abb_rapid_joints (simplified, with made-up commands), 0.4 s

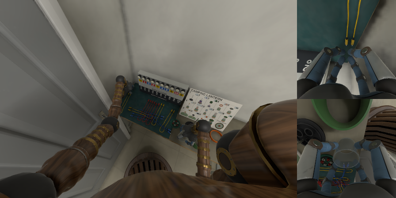R joints 7 -31 20 133 19 -101 -119, 286 -360 61, 8 12 -99, -15 98 10, 73, tips 0 -48 179, 47 0 179, 0 45 178, -46 0 178. L joints -12 36 3 58 4 -73 -61, 876 64 74, 34 -16 -93, -29 92 -27, 19, tips 0 19 179, 19 0 179, 0 -19 179, -19 0 178. Torso joints 511. Base. Head -10 54. Camera 106 -15 945, 57 -11 -81, -18 -98 0
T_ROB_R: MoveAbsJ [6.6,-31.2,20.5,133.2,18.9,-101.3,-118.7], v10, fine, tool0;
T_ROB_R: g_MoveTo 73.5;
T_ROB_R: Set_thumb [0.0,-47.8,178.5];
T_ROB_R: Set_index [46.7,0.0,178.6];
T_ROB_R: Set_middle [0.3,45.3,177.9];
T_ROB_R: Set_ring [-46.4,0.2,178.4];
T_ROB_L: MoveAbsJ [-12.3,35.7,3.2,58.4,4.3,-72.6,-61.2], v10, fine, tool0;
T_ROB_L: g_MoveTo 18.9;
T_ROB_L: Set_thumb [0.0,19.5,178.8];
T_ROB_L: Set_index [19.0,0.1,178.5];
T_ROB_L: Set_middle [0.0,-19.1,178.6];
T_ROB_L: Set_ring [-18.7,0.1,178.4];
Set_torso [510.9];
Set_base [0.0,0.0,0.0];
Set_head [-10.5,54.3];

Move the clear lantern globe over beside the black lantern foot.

T_ROB_R: MoveAbsJ [6.5,-31.3,20.3,132.8,18.5,-100.7,-118.6], v10, fine, tool0;
T_ROB_R: g_MoveTo 58.8;
T_ROB_R: Set_thumb [0.0,-38.7,175.5];
T_ROB_R: Set_index [35.7,0.1,174.6];
T_ROB_R: Set_middle [-0.7,35.4,175.0];
T_ROB_R: Set_ring [-34.4,0.3,174.4];
T_ROB_L: MoveAbsJ [-12.3,35.7,3.2,58.5,4.3,-72.6,-61.1], v10, fine, tool0;
T_ROB_L: g_MoveTo 19.2;
T_ROB_L: Set_index [19.7,0.1,178.6];
T_ROB_L: Set_middle [0.0,-19.7,178.6];
T_ROB_L: Set_ring [-19.0,0.1,178.6];
Set_head [-10.4,54.2];
